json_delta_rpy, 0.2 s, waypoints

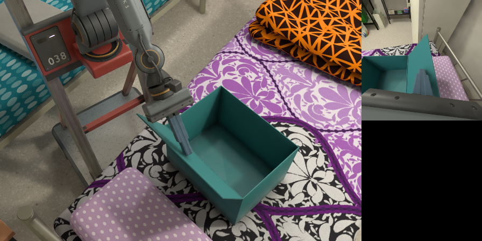R 616 -18 365, 67 -4 -74, -8 -100 -3, 0. Camera 1035 -336 1242, -47 34 -81, 58 81 0

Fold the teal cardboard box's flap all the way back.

{"arm": {"position": {"x": 4.3, "y": -36.1, "z": -30.1}, "rotation": {"roll": 5.0, "pitch": 0.0, "yaw": 1.5}}}
